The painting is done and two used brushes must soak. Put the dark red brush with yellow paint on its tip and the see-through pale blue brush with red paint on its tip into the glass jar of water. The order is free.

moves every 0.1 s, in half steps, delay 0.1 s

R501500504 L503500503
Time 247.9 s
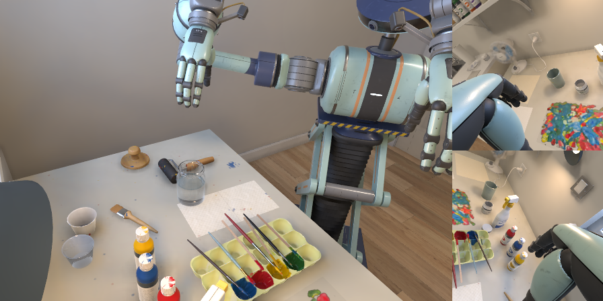C534 R490581422499600500479500402096t515488623i521606624m504606625r487607622e480587508 L582569357500600499521501598096t515512623i521394624m504394625r487393622e657558408

Rm500498500
R501498502i498500500m500481499r500489501
Ri496500500m500456485r500458494
Ri495500500m502446462r502437467
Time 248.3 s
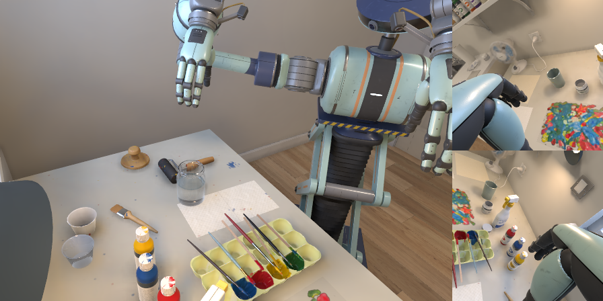C534 R490581422499600500479500402091t515488623i519605624m504582622r487588622e480587508 L582569357500600500521500598096t515512623i521394624m504394625r487393622e657558408

Rm502461457r503451448
Ri498500500m502484470r502480459
Rr501497480
Rm500499494r500499493
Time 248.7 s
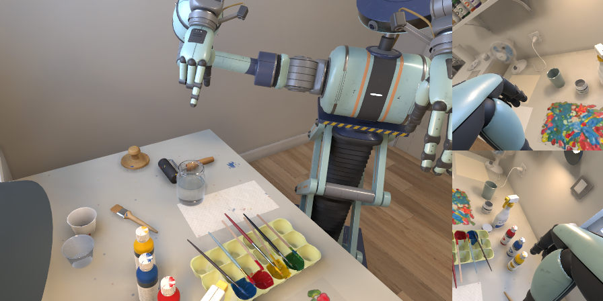C534 R490581422499600500479500402072t515488623i516605624m506544579r490540573e480587508 L582569357500600500521500598096t515512623i521394624m504394625r487393622e657558408

Ri500499500m500500496r500500495
R503504497500504500500t500503501i500496501m500500497
R509514485500508500500t500507501i500493501
R513530472500516500500t500510501i500492501
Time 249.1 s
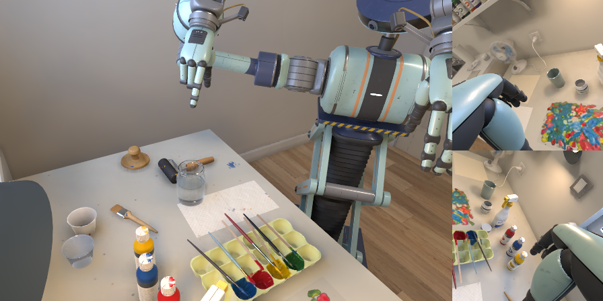C534 R491583421499600500477500403066t515491624i515601625m506544575r490540567e480587507 L582569357500600500521500598096t515512623i521394624m504394625r487393622e657558408

R517546461500522500500t500511500i500491500
R520560451498526499500t500509499i500490496
R521570447498528499500t500509494i500490491
R521576445500528500500t500510488i500490487
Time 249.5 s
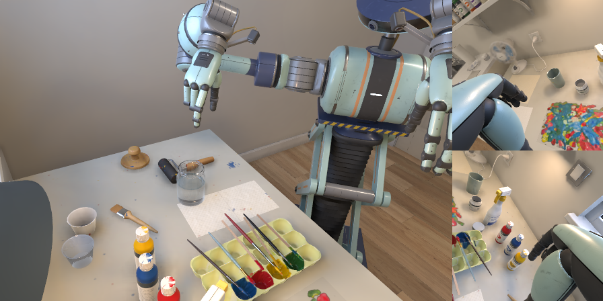C534 R494595410500600500459500409045t515505623i516586621m506544574r490540566e480588502 L582569357500600500521500598096t515512623i521394624m504394625r487393622e657558408

R521578447500528500500t500511484i500491487
R520580451500528500500t501509488i501491492
R519582454500528500500t501509493i501491496
R518584458498526501500t501509498i501491499e510510435
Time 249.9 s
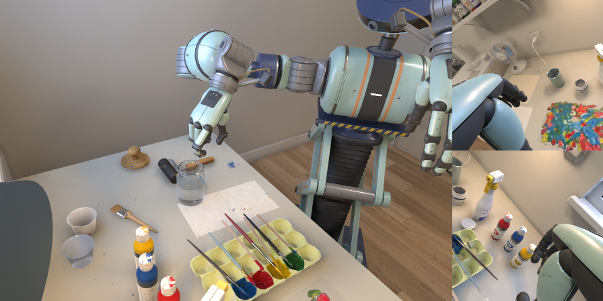C534 R499612399500600501441501419026t516518607i516574608m506544574r490540566e481590493 L582569357500600500521500598096t515512623i521394624m504394625r487393622e657558408

R517586461498526501500t501511500i501490500e510514437
R516588465498528501500t501509500i501495500e511516439
R514590467500528500500i501495500
R511592472500528500500t500504500i500496500
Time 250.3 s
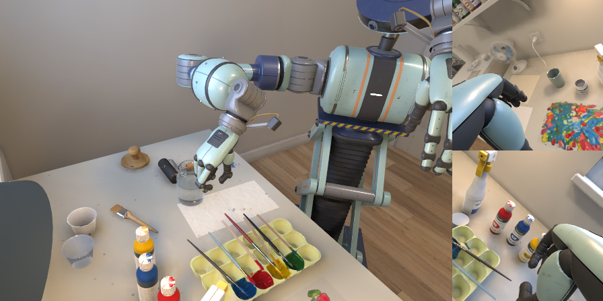C534 R502631390500600500426500432010t518529607i518565608m506544574r490540566e482593483 L582569357500600500521500598096t515512623i521394624m504394625r487393622e657558408

R510594477499528498500t499497499i500496498r500500499
R508588483498522499500t500505497i502489495m500500497r500500497
R506578490498514501500t500499500i500499500m501500500r501500500 L502498506
R503562495500508500500t500502501m500500501r500500501
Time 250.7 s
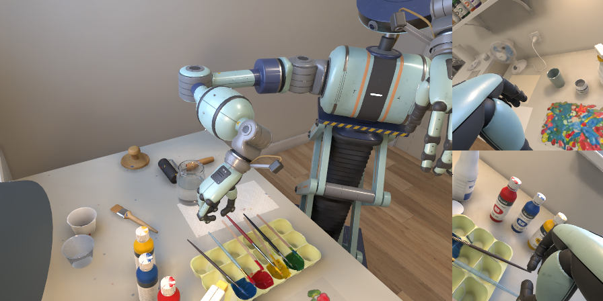C534 R504650386500600500416500445004t517532605i519557605m506544573r490540565e485600476 L582569357500600500521500598096t515512623i521394624m504394625r487393622e657558408

R502546499500504500500t500500501
R502526501
hold
R501498502i500501500
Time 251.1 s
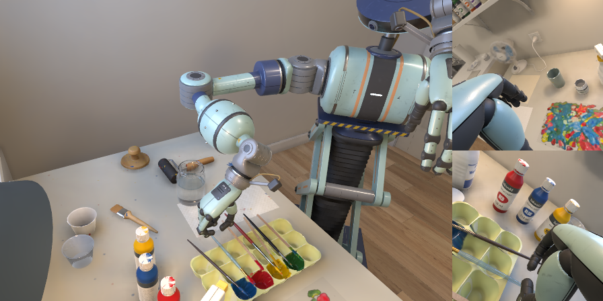C534 R504657385500600500415500447006t517532606i518561608m506544574r490540566e485602475 L582569357500600500521500598096t515512623i521394624m504394625r487393622e657558408

hold
hold
hold
hold
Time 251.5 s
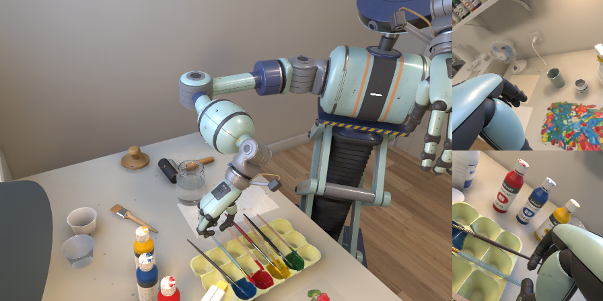C534 R504657385500600500415500447006t517532606i518562608m506544574r490540566e485602475 L582569357500600500521500598096t515512623i521394624m504394625r487393622e657558408

R501496504
hold
hold
R501502504
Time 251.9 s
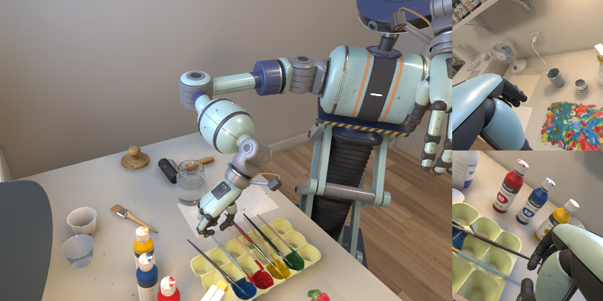C534 R504657386500600500415500447006t517532606i518562608m506544574r490540566e485602475 L582569357500600500521500598096t515512623i521394624m504394625r487393622e657558408

R499520502e506504484
R499540502500498500500
R501540502
R501530502 L501500504
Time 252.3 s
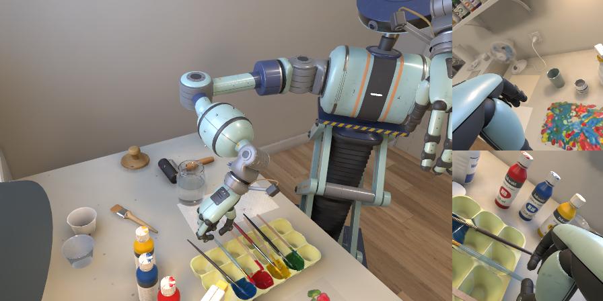C534 R504662386500600500416500446006t517532606i518562608m506544574r490540566e485603475 L582569357500600500521500598096t515512623i521394624m504394625r487393622e657558408

R501518502
R501508502
hold
hold
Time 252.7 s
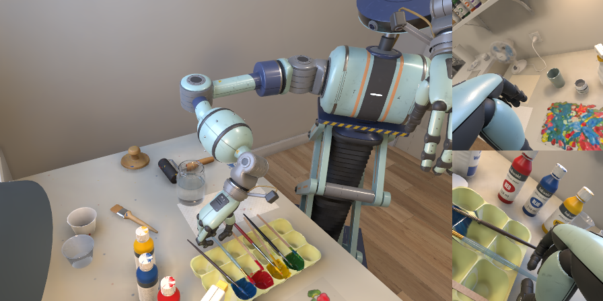C534 R503666385500600500416500446006t517532606i518562608m506544574r490540566e486605474 L582569357500600500521500598096t515512623i521394624m504394625r487393622e657558408

Rt500501500i500499500
Rt500505500i500495500
hold
Ri500495500
